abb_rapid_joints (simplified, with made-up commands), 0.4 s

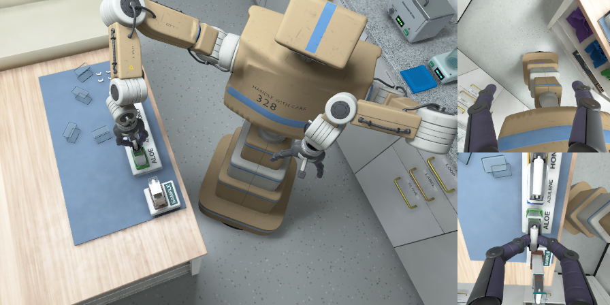R joints -28 134 15 114 -56 26 9, 331 -435 193, -2 -1 -100, -65 76 0, 7, tips 0 -12 146, 0 12 146. L joints 139 9 -96 114 -70 43 -70, 270 84 310, 0 0 -100, 0 -100 0, 126, tips 0 75 146, 0 -74 147. Torso joints 542. Base. Camera 725 -76 1269, -40 -4 -91, -32 94 10
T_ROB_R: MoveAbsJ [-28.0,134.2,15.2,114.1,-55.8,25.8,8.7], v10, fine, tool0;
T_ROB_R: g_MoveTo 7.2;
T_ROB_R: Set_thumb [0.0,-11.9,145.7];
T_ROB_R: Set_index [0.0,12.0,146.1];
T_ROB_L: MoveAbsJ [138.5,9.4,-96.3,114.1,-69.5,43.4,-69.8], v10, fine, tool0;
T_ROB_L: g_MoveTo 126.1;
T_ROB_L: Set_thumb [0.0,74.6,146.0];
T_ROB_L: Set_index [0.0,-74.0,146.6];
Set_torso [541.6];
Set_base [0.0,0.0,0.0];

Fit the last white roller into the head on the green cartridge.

T_ROB_R: MoveAbsJ [-29.0,133.9,15.2,114.3,-55.2,24.8,9.0], v20, fine, tool0;
T_ROB_R: g_MoveTo 0.0;
T_ROB_R: Set_thumb [0.0,0.0,140.3];
T_ROB_R: Set_index [0.0,-7.4,137.1];
T_ROB_L: MoveAbsJ [138.5,9.4,-96.3,114.0,-69.5,43.4,-69.9], v10, fine, tool0;
